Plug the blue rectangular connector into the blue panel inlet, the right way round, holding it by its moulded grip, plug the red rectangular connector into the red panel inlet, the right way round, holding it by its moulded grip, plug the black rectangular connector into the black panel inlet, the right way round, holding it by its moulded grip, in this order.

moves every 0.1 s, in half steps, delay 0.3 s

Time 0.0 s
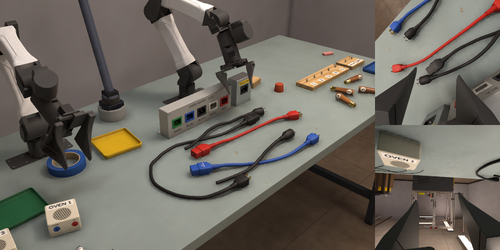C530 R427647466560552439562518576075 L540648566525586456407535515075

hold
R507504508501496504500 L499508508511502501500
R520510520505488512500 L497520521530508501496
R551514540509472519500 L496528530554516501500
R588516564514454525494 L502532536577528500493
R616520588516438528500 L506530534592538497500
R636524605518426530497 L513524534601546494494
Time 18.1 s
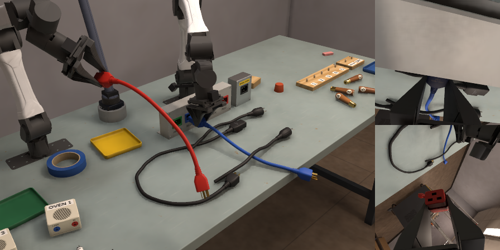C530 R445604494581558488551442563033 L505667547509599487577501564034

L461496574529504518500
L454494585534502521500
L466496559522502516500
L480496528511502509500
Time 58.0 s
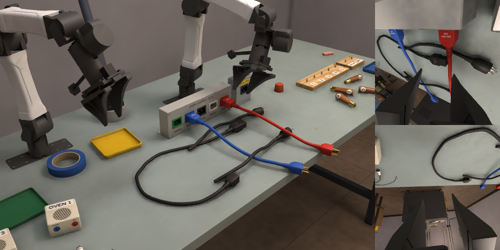C530 R449626482549580466557500582052 L540650569469584456587544521056

L500508455499596453500
L504510449496596453500
L505508445495596451500
L506508439492594454500
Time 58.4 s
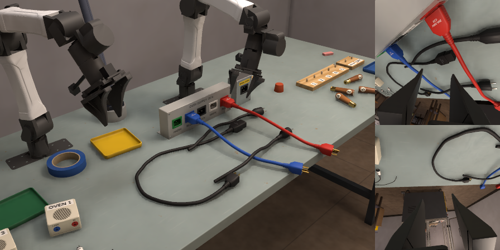C530 R449626482549580466557500582052 L537651561470591470595524480053

L507516438492584457500
L508526442491572463500
L507544457492552472500
L508558472494534481500
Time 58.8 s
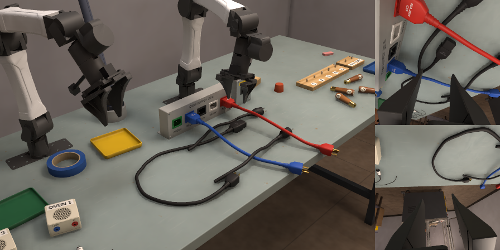C530 R449626482549580466557500582052 L535652553477595479580506440053

L505560488498518489500
L506552498500508494500
L507534499
hold
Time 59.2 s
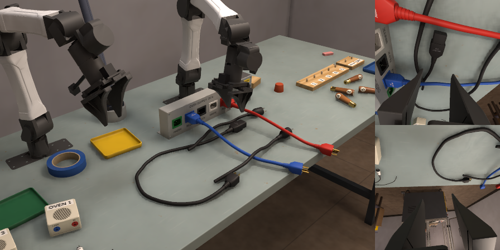C530 R449626482549580466557500582052 L534659549481597483565499424053

hold
L506504495499502498500
L505502496
hold
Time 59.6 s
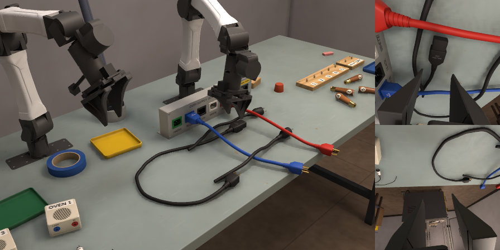C530 R449626482549580466557500582052 L534663550482597483565499424053

L502502496
L501510492497502500500
L499520487494502502500
L499538487
L498552486
